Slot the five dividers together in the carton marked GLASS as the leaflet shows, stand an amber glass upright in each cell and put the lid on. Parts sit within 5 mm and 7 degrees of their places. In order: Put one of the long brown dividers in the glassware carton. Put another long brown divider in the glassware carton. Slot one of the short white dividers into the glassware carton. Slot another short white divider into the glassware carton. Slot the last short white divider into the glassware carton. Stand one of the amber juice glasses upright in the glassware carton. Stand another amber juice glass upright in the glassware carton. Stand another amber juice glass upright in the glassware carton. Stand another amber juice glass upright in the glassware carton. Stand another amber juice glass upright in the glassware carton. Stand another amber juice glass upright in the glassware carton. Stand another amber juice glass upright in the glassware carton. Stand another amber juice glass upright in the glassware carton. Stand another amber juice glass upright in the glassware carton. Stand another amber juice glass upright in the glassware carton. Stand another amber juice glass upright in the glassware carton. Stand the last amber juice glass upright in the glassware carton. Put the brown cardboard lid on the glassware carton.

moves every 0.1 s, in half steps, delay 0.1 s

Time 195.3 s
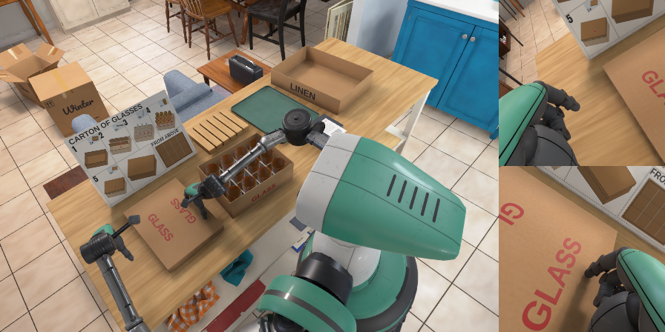C549 R436747416490599491432500574064t513492624i514600625m506544574r490540566l479539560e530680447 L391722366510599510568500426064t515507624i515400625m506456575r490460566l478461560e449701279

R461506463
R461506463
R465502467t503501500e469502467
R478486476e482492480
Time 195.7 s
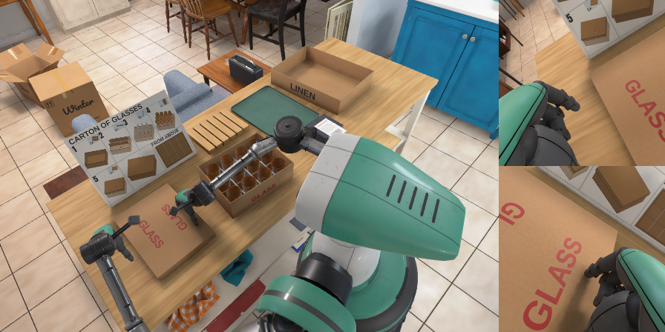C549 R429747409490599491432500574064t513493624i514600625m506544574r490540566l479539560e523682441 L391722365510599510568500426064t515507624i515400625m506456575r490460566l478461560e449701279

R495466490t502505501i501495501m500500499r500500499l500500499e498480498
R518444506t500510502i500490502m500500497r500500497l501500497e518470520
R539430515t499498500i500502500m500500501r500500501l501500500e533464533
R554424523m500500501l500500501e548462544
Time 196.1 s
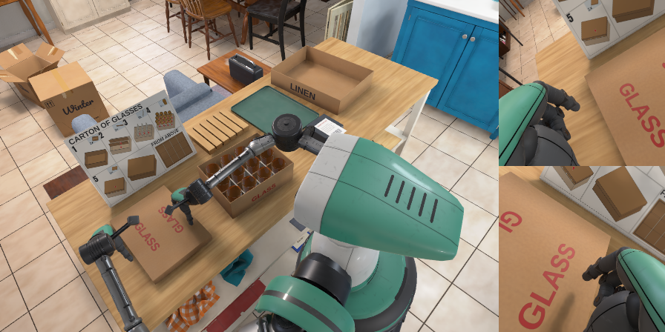C549 R429740408490599491432500574054t516500626i515594627m506544572r490540564l479539558e521679439 L391722365511599510568500426064t515507624i515400625m506456575r490460566l478461560e449702279

R560420525r500500502e554460545
R556430523e551468538
R545444516e542470528
R525466508e523484514
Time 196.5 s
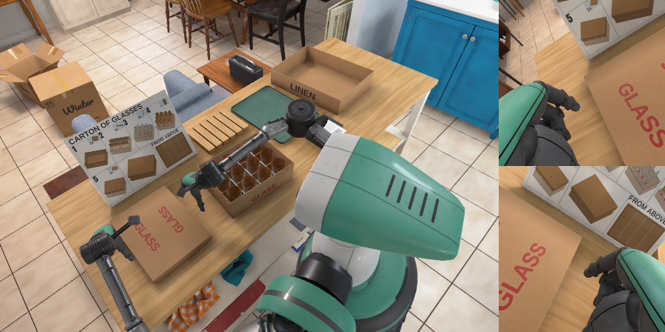C549 R440725413489599491432500574064t515493625i515600625m506544574r490540566l478539560e531671448 L391722366511599510568500426064t515507624i515400625m506456575r490460566l478461560e449702279

Re508496505
hold
hold
R498534498 L498534498
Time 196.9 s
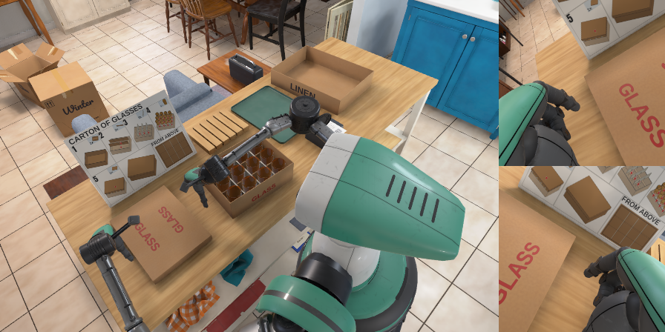C549 R442722413490599491432500574064t515493625i515600625m506544574r490540566l478539560e534670449 L391722365510599510568500426064t515507624i515400625m506456575r490460566l478461560e449701279

R496566498 L494570496
R494592496e486538495 L493598493500502500500
R492592495e487536493 L491600493
R496588496e489536493 L493592493
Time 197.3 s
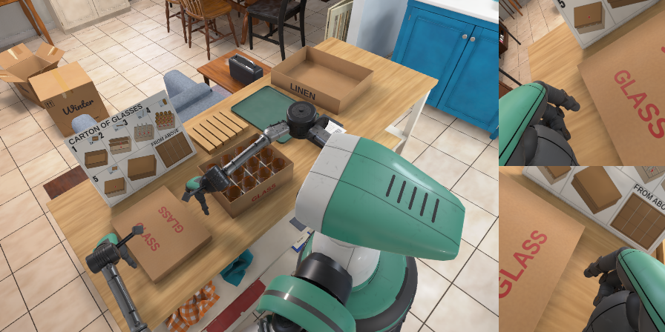C549 R441736413490599491432500574064t515493625i515600625m506544574r490540566l478539560e532674449 L390736365511599510567500426064t515507624i515400625m506456575r490460566l478461560e451705278

R500574496e491534493 L498578498
R498558498e493528493 L504562502
R494542496e493522493 L508546505
R489524489e487512489 L509524509
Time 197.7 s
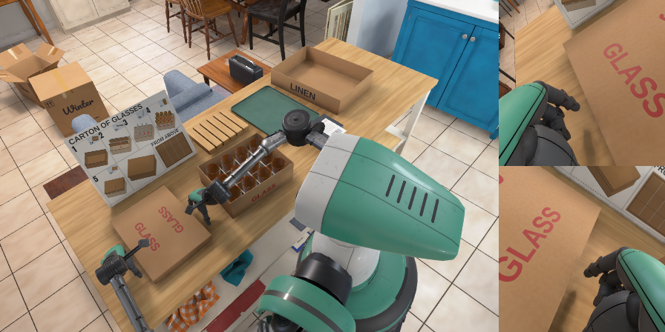C549 R440750412490599491432500573064t515493625i515600625m506544574r490540566l478539560e530681447 L389751364510599510567500426064t515507624i515400625m506456575r490460566l478461560e454711277

R487510485 L515512513
R483500485 L519500516
R485498485 L519500516
R491498489
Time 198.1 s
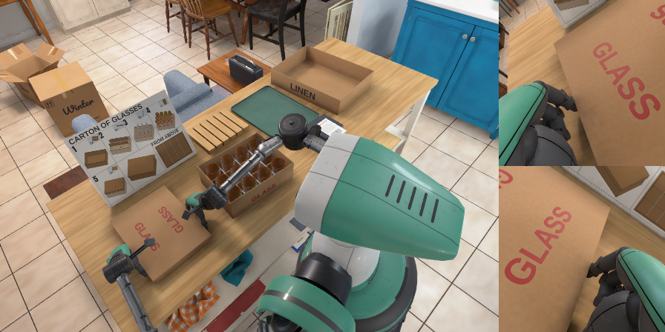C549 R438752410490599491432500574064t513493624i514600625m506544574r490540566l478539560e527683445 L392754367510599510567500426064t514507624i514399625m506456575r490460566l478461560e454712277

Rt503501500 L509500509t502500500
hold
Rt505501500i503500501 Lt504500500
Rt506500500i504500501 Lt505500500i504501501
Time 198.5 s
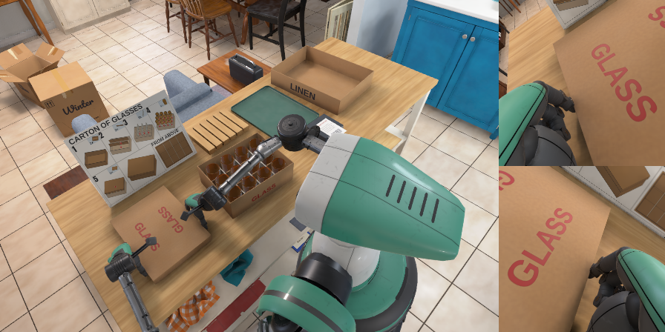C549 R437752409490599491433500574064t511493624i512601625m506544574r490540566l478539560e526683444 L393754367510599509568500426064t512507624i512399625m506456575r490460566l478461560e454713277

Rt504506500i503494500 Lt504494500i503506501
Ri502489501 L506498504t503492501i503509501
R497490494t503507501i502490500 L506490504t503493501i503506501
R497476494t503508501i502494500 L506476504t503493501i503506501
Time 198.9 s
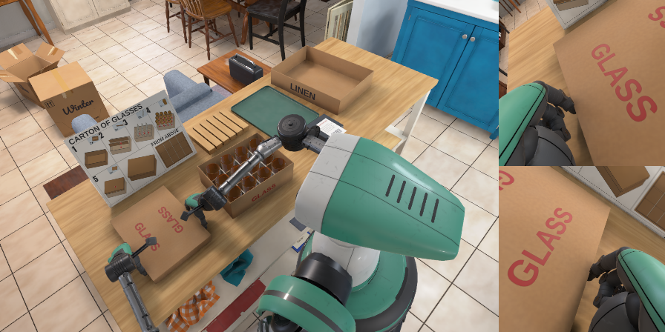C549 R437752409490599491433500574057t512497624i513595625m506544574r490540566l478539560e526683444 L393754367510599509568500426058t512503624i513404625m506456575r490460566l478461560e454713277

R496456496t503505501i502499501 L505458506i502506500
R496436496t504505501i503499501m500500499r500500499l500500499 L506440504
R496420496i502497501e506460504 L508424505t503498501i502503501
R497408494m500500499r500500498e504454502 L506410504t503497500i503503501m500500499r500500499
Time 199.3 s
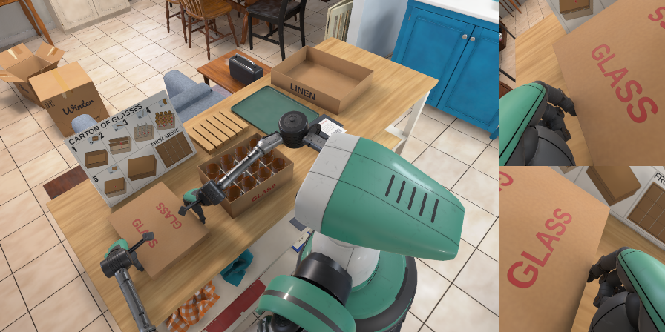C549 R437743409490599491433500574053t511500624i513593625m506544574r490540566l478539559e527681445 L393745367510599509568500427054t512500624i512406624m506456575r490460566l478461560e453710277

R498404496e506456503 L507404507l501499499
R500406498e508460503 L509406507m500500498r500499498
R504420504498496500500e515464507 L519420510500500500500
R509442513498492500500 L531444513500496500500
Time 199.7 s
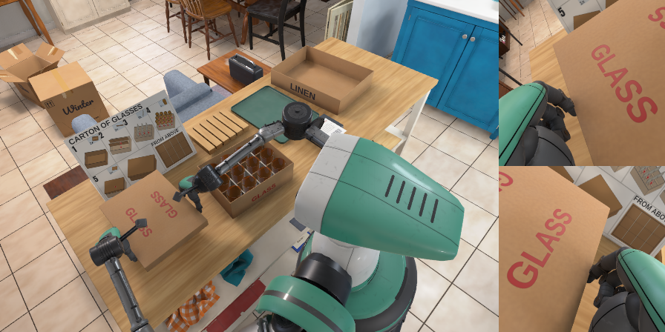C549 R437725409490599491433500574053t511500624i512593625m506544573r490540564l478539559e528672445 L393727367510599510568500427054t512500624i512406625m506456573r490460565l479460559e450705278

R514464525500486500500 L543466514500488500500
R515480533500480502500 L555480517500482498500
R517488540500476502500 L563490517500480498500
R520494544498474500500 L566496522500480498500
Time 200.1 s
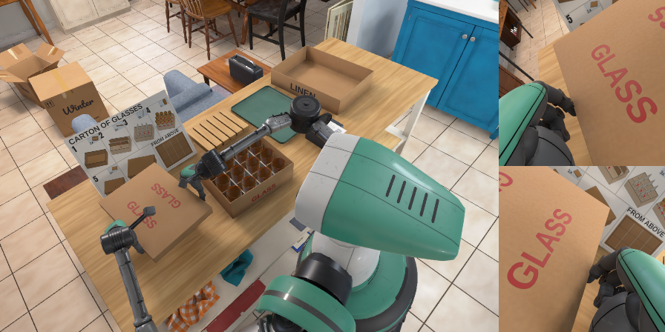C549 R440719416491599490426500567053t510500624i512593625m506544573r490540564l478539559e535669450 L401720369509599510575500434054t512500624i512406624m506456572r490459565l479460559e450703278

R520496544498474500500 L570498524500478500500
R520496544500474502500 L572498526500478500500
R519496542500474502500 L572498526500478500500
R519496540500474502500e543502518 L570498526500478498500
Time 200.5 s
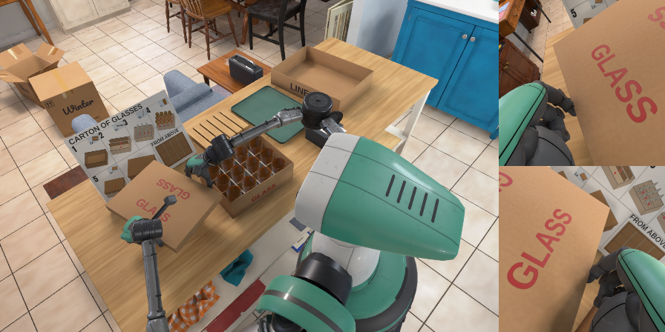C549 R445719426493599489415500553053t510500624i512593625m506544573r490540564l478539559e545671456 L413720373507599512585500448054t512500624i512406624m506456572r490459565l479460559e451704278

R517498540498474500500 L570498528502478498500
R517498540498474500500 L570498530502478500500e493504536
R517498538498474502500 L572500532500480500500
R515496537500474502500 L569498534500480500500
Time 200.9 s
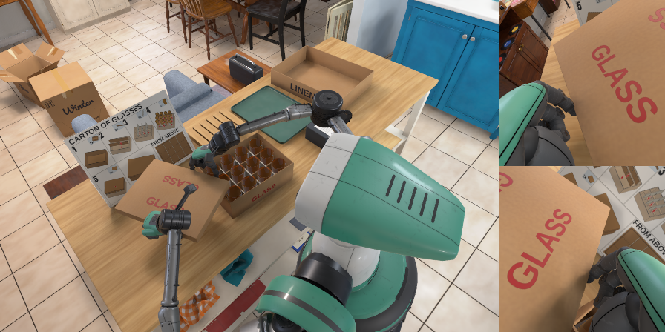C549 R448719435495599487408501538053t510500624i512593625m506544573r490540564l478539559e554672459 L426720378504599513593501463054t512500624i512406625m506456572r490459565l479460559e450706283

R515496537500474502500 L569498534500478498500
R513498535500474500500 L569498534500478500500
R513498533498474500500 L569498536500478500500
R511498533498474500500 L567498538500478500500e500490570
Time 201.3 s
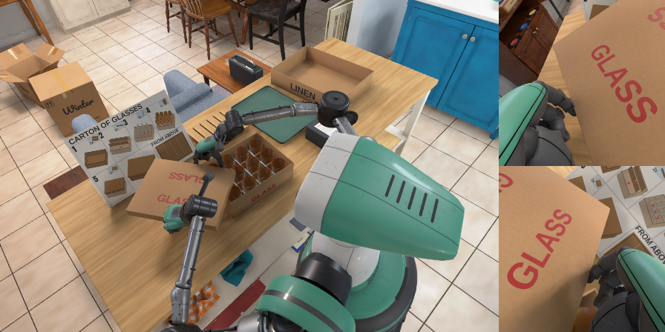C549 R451719443497599487402500522053t510500624i512592625m506544573r490540564l478539559e560675461 L439720384502599514598501479054t512499624i512406624m506456572r490459565l479460559e449708294

R511498533498474502500 L567498538500478500500e494470568
R511498531500474502500 L567496540500478500500e485434563
R512500529500474500500 L567498540500478498500e483410563
R510496527500474500500 L563496541500478500500e488396565
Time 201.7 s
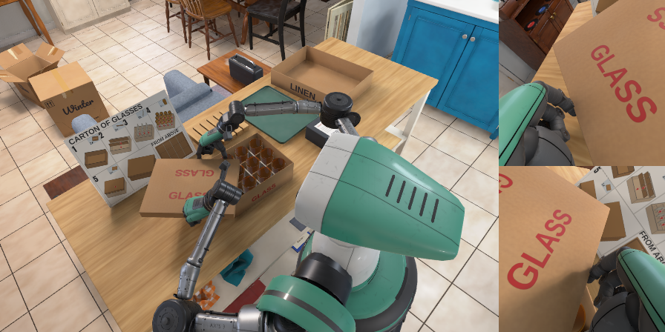C549 R454719452500599486400500505053t510500624i512592625m506544573r490540564l478539559e562676462 L452721391500599514600500496053t512499624i512406624m506456572r490459565l479460559e448703306

R510498525498474500500 L561498541500478500500e502402572
R510498525498474502500 L561496541500478500500e514412575
R510498525500474502500 L561496543500478500500e524424576
R510500523500474500500 L561496543500478500500e534432577
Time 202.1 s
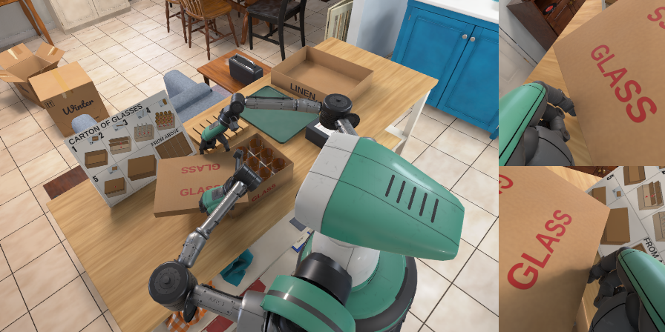C549 R456719458501599486401500488053t510500624i512592625m506544573r490540564l478539559e562678462 L464721398498599513599501512053t512499624i512406624m506456572r490459565l479460559e448684320

R508498523500474500500 L560498545502478500500e542442578
R508498521498474500500 L558496547502476500500e548452576
R508500521498474500500 L558498547500476498500e552462573
R508498519498474500500 L556496549500478498500e558464569
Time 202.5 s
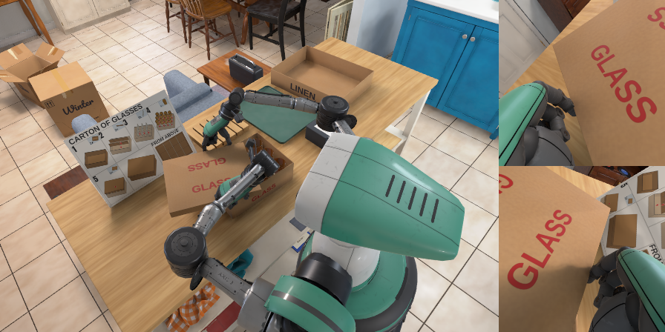C549 R458719465504599486404500472053t510500624i512592625m506544573r490540564l478539559e560679461 L476721407495599513596501529053t511499624i512406624m506456572r490459565l479460559e455673335

R507498513500478500500 L545496540502484500500e548470550
L524496522502492500500
hold
hold
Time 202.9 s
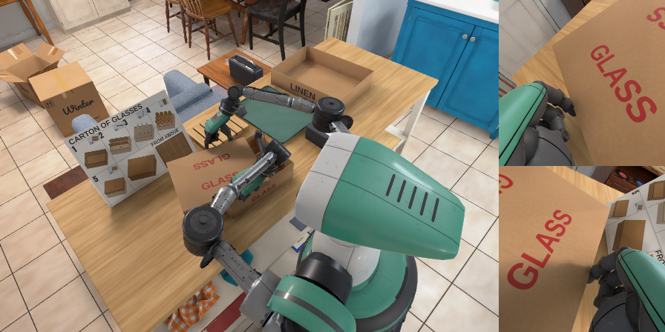C549 R459719468505599487408500462053t510500624i512592625m506544573r490540564l478539559e556680460 L483721412495599512592500539053t512499624i512406624m506456572r490459565l479460559e464667346

hold
hold
R503498494 B499496502
B497490506
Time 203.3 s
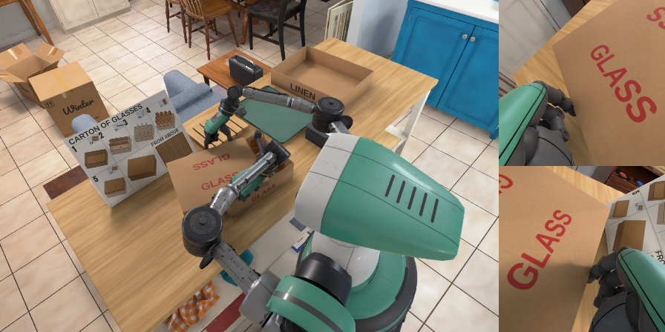C549 R459719468506599487408500462053t510500624i512592625m506544573r490540564l478539559e556680460 L483721412495599512592500538053t512499624i512406624m506456572r490459565l479460559e464667346

B494482511
B492476514
B490469518
B488463521
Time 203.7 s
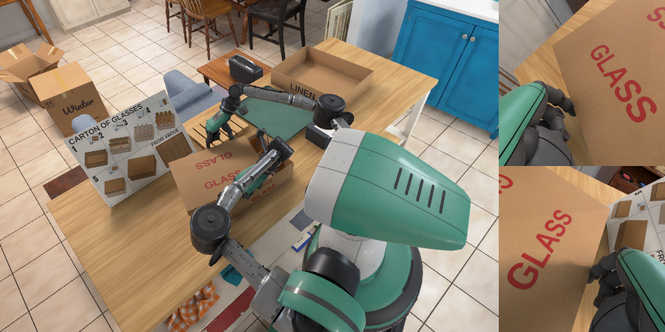C549 R461719470506599487409500459053t510500624i512592625m506544573r490540564l478539559e558680465 L487721415495599512591500541053t512499624i512406624m506456572r490459565l479460559e469667347

B486458524
R503498494 B485455526
B485452528
B484450529
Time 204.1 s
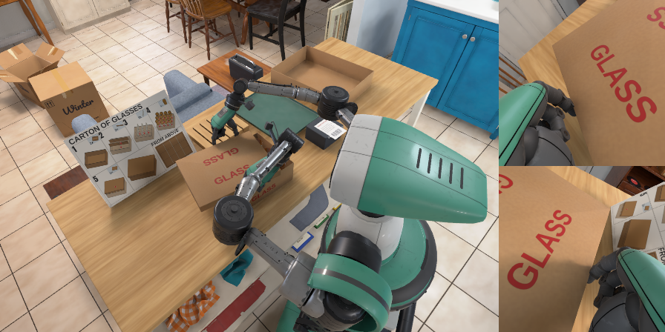C549 R466719475507599488412500453053t510500624i512592625m506544573r490540564l478539559e563680476 L495720422494599512588500547053t512499624i512406624m506456572r490459565l479460559e482667353

B484450529
B484451528
B485453527
B486456525
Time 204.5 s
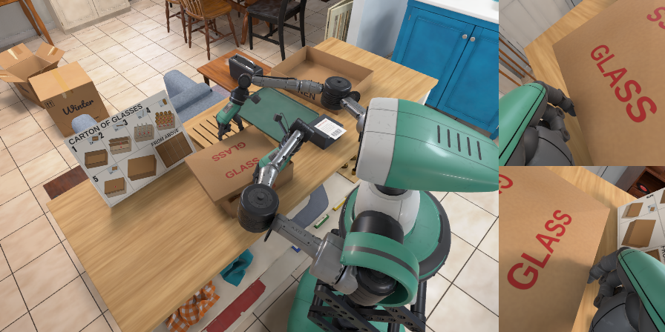C549 R471719481508599488416500446053t510500624i512592625m506544573r490540564l478539559e567680490 L505720431493599511584500554053t512499624i512406624m506456572r490459565l479460559e496667361

B488461523
B489466520
B491473516
B493480512
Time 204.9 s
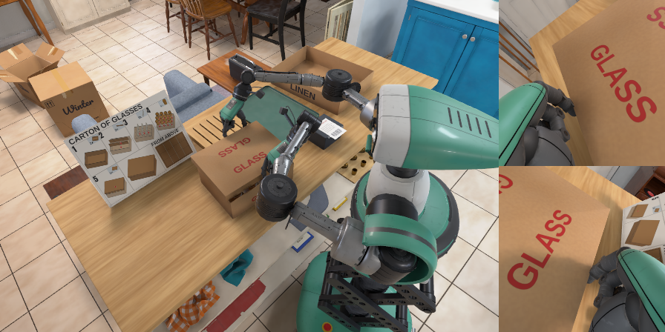C549 R474719487509599489420500440053t510500624i512592625m506544573r490540564l478539559e570680501 L511721438492599510580500560053t512499624i512406624m506456572r490459565l479460559e508667368

B496487508
hold
hold
hold
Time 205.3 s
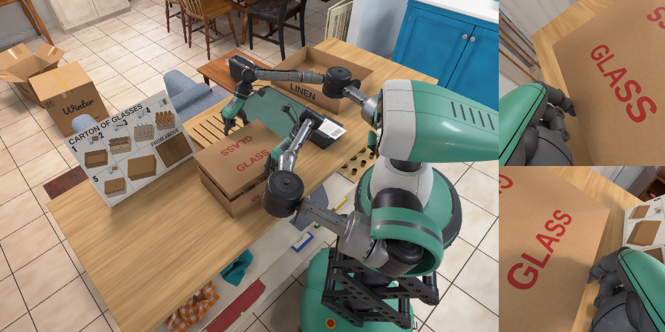C549 R475719488509599489421500439053t510500624i512592625m506544573r490540564l478539559e571680506 L513720440492599510579500561053t512499624i512406624m506456572r490459565l479460559e512667371

hold
hold
hold
R506510501490500499500 L497494510492502501500e511484513
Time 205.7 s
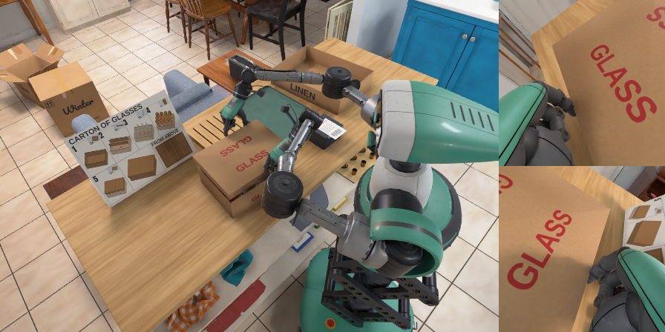C549 R475719488509599489421500439053t510500624i512592625m506544573r490540564l478539559e571680506 L513720440492599510579500561053t512499624i512406624m506456572r490459565l479460559e512667371

R505524506484502501500 L495496514486504501500e520478526
R507532507486502501500 L497506514488504501500e518488526
R506528501 L497518510e507504513
R503524490498498500500 L498522502e500506502
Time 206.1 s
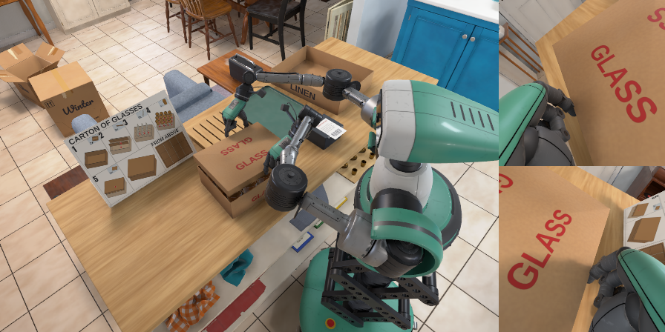C549 R476723489508598481420495440053t510500624i512592625m506544573r490540564l478539559e572682506 L513721441492600503580505560053t512499624i512406624m506456572r490459565l479460559e514665374

R501518484 L497518494e496504496
R500510478 L495508488e493502489
R500502474 L493504485
R500502476502498500500 L495506488502500500500
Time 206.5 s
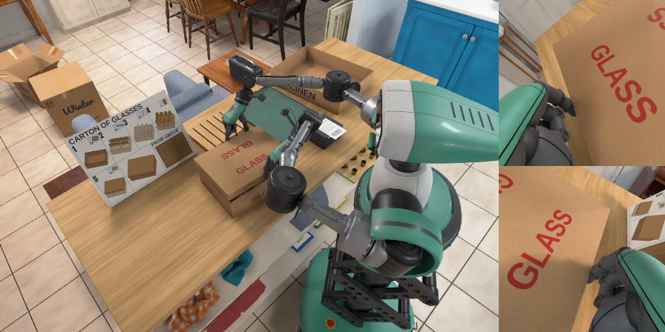C549 R475727488508598481420495440053t510500624i512592625m506544573r490540564l478539559e572684506 L512725439492600503580505560053t512499624i512406624m506456572r490459565l479460559e514666374

R502502480504498500500 L495510490506500501500
R502504482508498499500 L497518494508502501500t503497501i503504501
R503506484508498499500 L496522496510502499500
R503512486508498501500 L498524500508502499500
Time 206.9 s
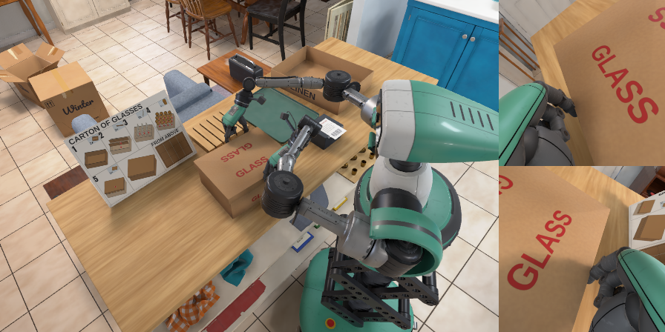C549 R475728486509599485420498440053t510499624i512591625m506544573r490540564l478539559e572684506 L512728438492599507580503560052t512499624i513407625m506456572r490459565l479460559e512667371

R505518490 L498522504506500501500
R504524496 L497522508
R506526499500498498500 L497522510e500520504
R504518496 L497514510502502500500e500518504
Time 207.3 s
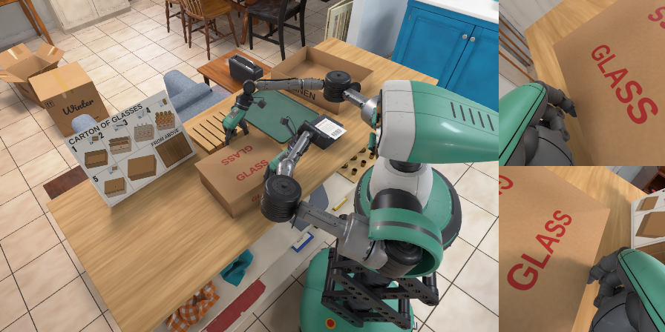C549 R475731486508599488420499440053t510500624i512592625m506544573r490540564l478539559e572684506 L512733438492599510580501560051t512498624i512407625m506456572r490459565l479460559e511670370

hold
L498498504
hold
hold
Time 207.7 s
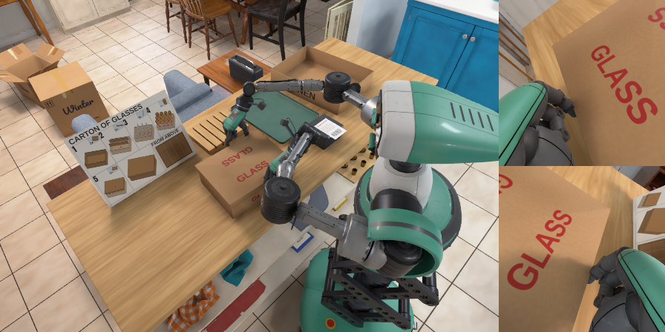C549 R475733487509599488420500440053t510500624i512592625m506544573r490540564l478539559e572685506 L512734439492599511580500560051t511498624i512407625m506456572r490459565l479460559e511673370

R494498503t505503501i503499501 L505498492t504499500i504502501
R485490515t505499501i503503501r500500501 L514492481t504503500i504498501m500500501r500500501
R485466517t504494500i502507500m500500501l501500501 L514466481t503508500i503494501m500500502l500501501
R491436513t502492500i501508500r500500502 L511436487t500509500i500492500
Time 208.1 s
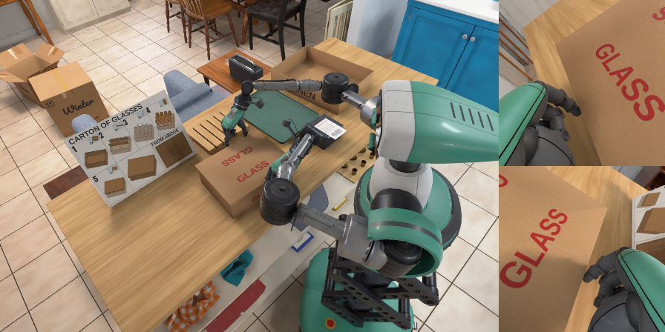C549 R473732489509599488420500440054t514500625i514594626m506544573r490540565l478539559e570685505 L514733436492599511580500560053t515499624i515406626m506456573r490459565l479460559e510673369

R501408512m500500501e498462500 L514410495t500506500r500500501e509450493
R511394517e500452502 L522398502e518426502
R524392530 L535394513e533410515
R535402539 L546402522e544412524
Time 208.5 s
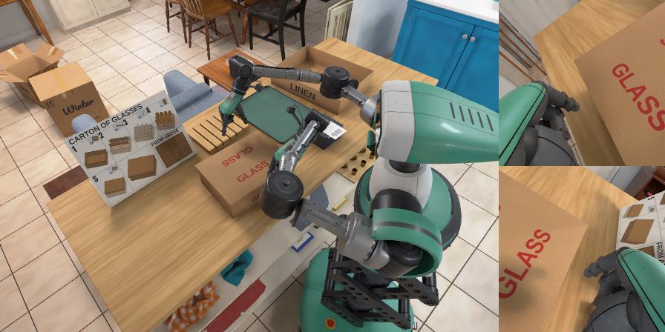C549 R474714492509599488420500440064t515493625i515600625m506544574r490540566l479539560e569679504 L517715436491599511580500560064t515507624i515399625m506456574r490460566l479461560e511663368

R537418541 L550418524e548418522
R533438535 L542438520e548430520
R518464520 L525462512e533456513
Le514482503
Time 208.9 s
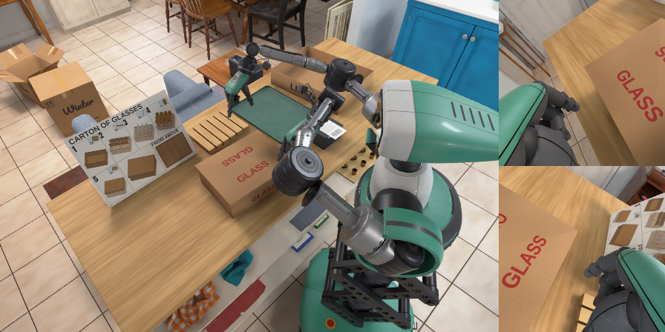C549 R481698500508599488420500440064t515493625i515600625m506544574r490540566l479539560e572672506 L526700440491599511580501560064t515507624i515399625m506456574r490459566l479461560e520647372

hold
hold
R500498500
hold
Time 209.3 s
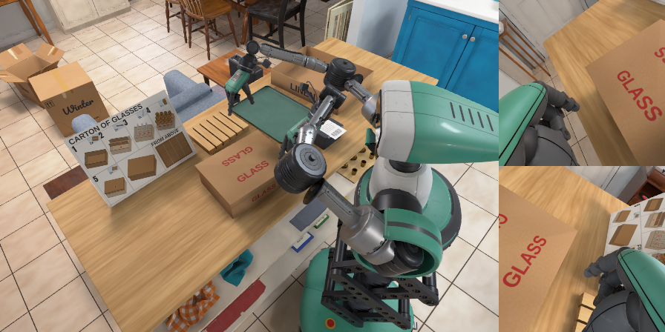C549 R481698500509599488420500440064t515493625i515600625m506544574r490540566l479539560e573672506 L526699441492599511580500560064t515507624i515399625m506456574r490459566l479461560e522644372

hold
R502496500
hold
hold
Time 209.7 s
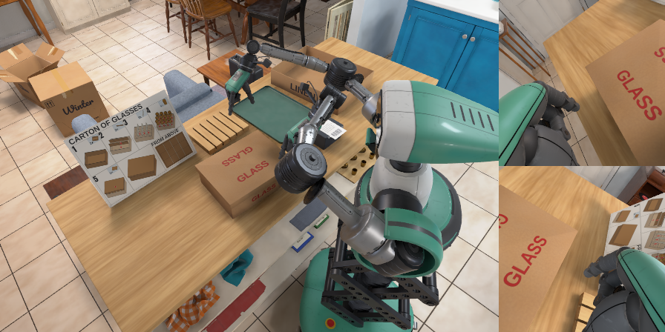C549 R481697500509599488420500440064t515493625i515600625m506544574r490540566l479539560e573671506 L527699441492599511580500559064t515507624i515399625m506456574r490459566l479461560e522644372

L502498500
hold
hold
hold
hold
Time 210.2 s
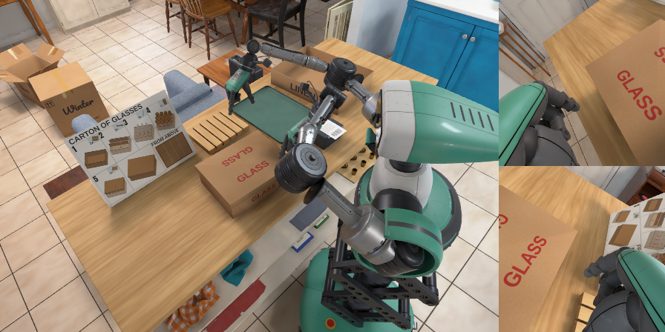C549 R481697500509599488420500440064t515493625i515600625m506544574r490540566l479539560e573671506 L527699441492599511580500559064t515507624i515399625m506456574r490459566l479461560e522644372

hold
hold
hold
hold
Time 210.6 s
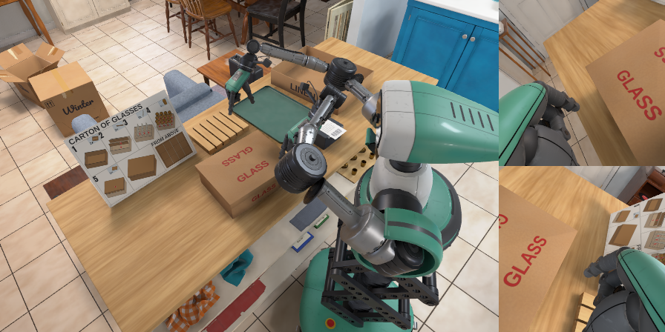C549 R481697500509599488420500440064t515493625i515600625m506544574r490540566l479539560e573671506 L527699441492599511580500559064t515507624i515399625m506456574r490459566l479461560e522644372

hold
hold
hold
hold
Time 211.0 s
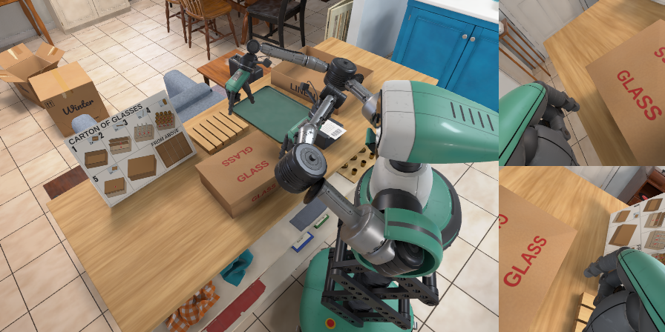C549 R481697500509599488420500440064t515493625i515600625m506544574r490540566l479539560e573671506 L527699441492599511580500559064t515507624i515399625m506456574r490459566l479461560e522644372

done
